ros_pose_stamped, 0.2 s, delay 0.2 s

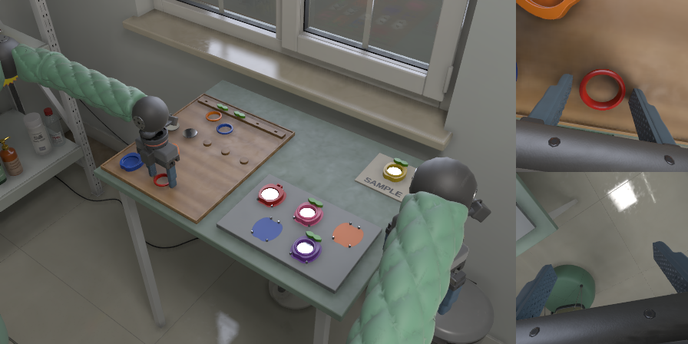R 774 -525 269, 0 0 -100, 0 -100 0, 110. L 649 206 23, 0 0 -100, 30 -95 0, 65. Camera 274 -820 995, 41 62 -67, 82 -57 -2
right_pose: {position: {x: 0.7741, y: -0.5248, z: 0.2689}, orientation: {x: -1.000, y: 0.000, z: 0.001, w: 0.001}}
right_gripper: {position: 0.1100}
left_pose: {position: {x: 0.6489, y: 0.2059, z: 0.0232}, orientation: {x: -0.989, y: -0.151, z: 0.001, w: 0.002}}
left_gripper: {position: 0.0652}

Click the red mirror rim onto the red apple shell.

right_pose: {position: {x: 0.7742, y: -0.5246, z: 0.2689}, orientation: {x: -1.000, y: 0.001, z: 0.001, w: 0.000}}
left_pose: {position: {x: 0.6485, y: 0.2057, z: 0.0228}, orientation: {x: -0.989, y: -0.151, z: -0.001, w: -0.002}}
left_gripper: {position: 0.0452}
